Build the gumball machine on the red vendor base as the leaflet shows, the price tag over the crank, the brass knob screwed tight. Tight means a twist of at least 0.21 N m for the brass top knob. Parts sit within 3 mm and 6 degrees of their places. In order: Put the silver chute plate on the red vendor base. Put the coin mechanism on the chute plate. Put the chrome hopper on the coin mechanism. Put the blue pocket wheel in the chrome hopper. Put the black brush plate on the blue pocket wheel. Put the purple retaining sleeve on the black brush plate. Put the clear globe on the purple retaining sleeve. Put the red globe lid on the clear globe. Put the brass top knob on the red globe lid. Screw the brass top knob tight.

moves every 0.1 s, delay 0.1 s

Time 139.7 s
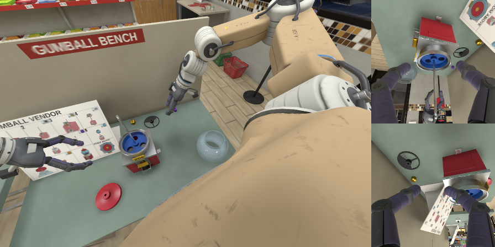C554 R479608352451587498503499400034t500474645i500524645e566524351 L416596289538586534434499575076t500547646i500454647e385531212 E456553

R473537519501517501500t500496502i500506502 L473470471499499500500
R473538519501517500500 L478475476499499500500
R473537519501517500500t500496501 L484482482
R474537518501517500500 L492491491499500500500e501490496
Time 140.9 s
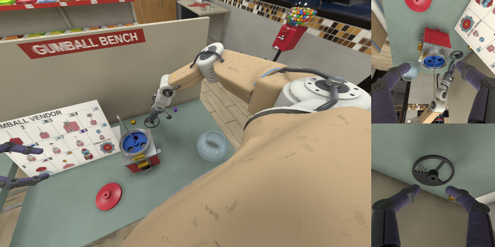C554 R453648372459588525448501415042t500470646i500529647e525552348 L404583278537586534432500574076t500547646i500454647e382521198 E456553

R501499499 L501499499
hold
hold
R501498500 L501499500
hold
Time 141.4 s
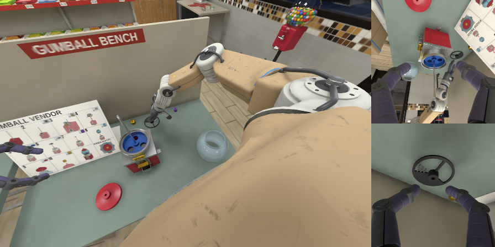C554 R452648372459588526448501415042t500470646i500529647e525552348 L404583278537586534432500574076t500547646i500454647e382521198 E456553

R502498500
hold
hold
hold
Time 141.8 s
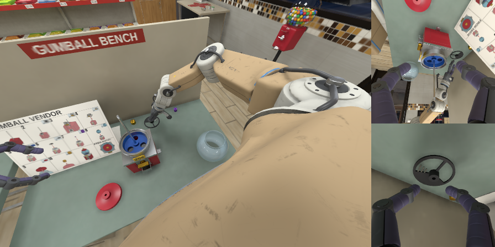C554 R453648372459588526448501415042t500470646i500529647e526552348 L404583278537586534432500574076t500547646i500454647e382521199 E456553

R495509502500500501500
R490520505
R489523506500499500500
R489521505
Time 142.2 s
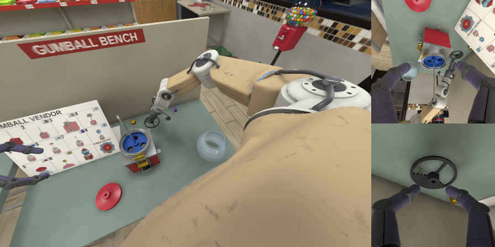C554 R450654374459588525448500415042t500470646i500529647e522556346 L404583278537586534432500574076t500547646i500454647e382521199 E456553

R491519504
R493516504501500501500
R496508502
hold
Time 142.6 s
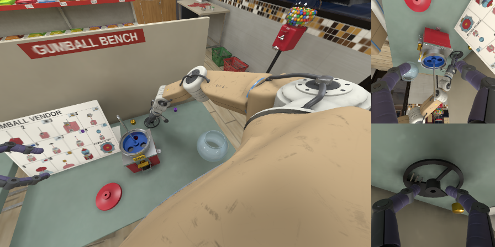C554 R446662377458587525449500414042t500471646i500529647e515565338 L404583278537586534432500574076t500547646i500454647e383521199 E456553

hold
Rt500506500i500495500
hold
Ri500495500
Rt500506500i500495500
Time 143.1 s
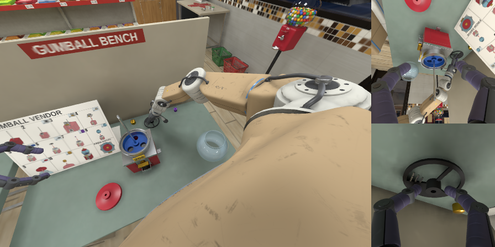C554 R445662377458587526449500414036t500474646i500526647e514566337 L404583278537586534432500574076t500547646i500454647e382522199 E456553

Rt500506500i500495500
Rt500506500i500495500
Rt500506500i500499500
Rt500506500
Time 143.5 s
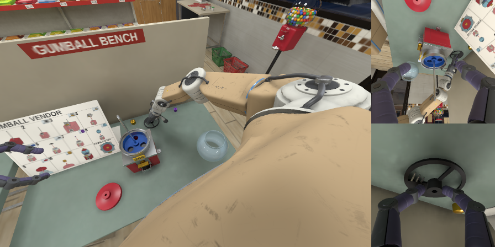C554 R445662377458587526449501414026t500479646i500521647e514566337 L404583278537586534432500574076t500547646i500454647e382522199 E456553

Rt500506500
Rt500506500
R502500498t500505498i500491497
Rt500508496i500483494
R502499498t500512494i500476491
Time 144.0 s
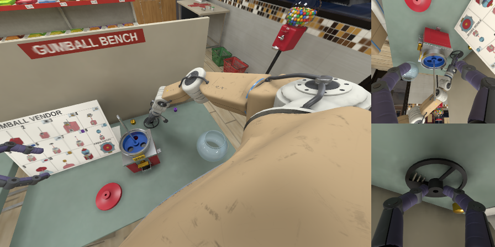C554 R445662377458587526449500414021t500485646i500522647e514566337 L404583278537586534432500574076t500547646i500454647e382522199 E456553

R502490498i500478492
R503480498
R502477499t500508496i500486495
R502479499t500507497i500488496
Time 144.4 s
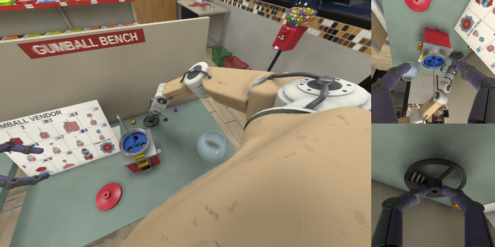C554 R446657376458587526449500414019t500485646i500520646e516562340 L404583278537586534432500574076t500547646i500454647e383521199 E456553

R502487499t500506498i500490497
Rt500506498i500491497
R501498499
hold
